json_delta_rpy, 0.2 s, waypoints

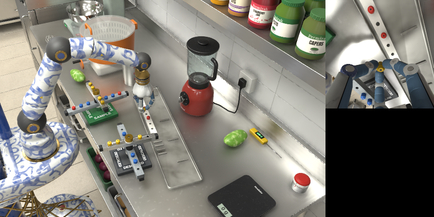R 526 -81 122, 0 0 -100, 34 -94 0, 12, tips 0 -12 146, 13 7 146, -13 7 146. Base. Camera 27 -1113 1107, 38 65 -65, 87 -49 2

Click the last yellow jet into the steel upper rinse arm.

{"arm": {"position": {"x": -39.8, "y": -105.7, "z": 25.9}, "rotation": {"roll": -0.4, "pitch": 0.0, "yaw": 5.6}, "grip": 0.00, "thumb": {"thumb_x": 0.0, "thumb_y": 9.9, "thumb_z": -5.0}, "index": {"index_x": -12.9, "index_y": -7.3, "index_z": -7.0}, "middle": {"middle_x": 13.2, "middle_y": -7.1, "middle_z": -7.1}}, "base": {"forward": -0.1, "left": 0.4, "turn_left": 0.0}}
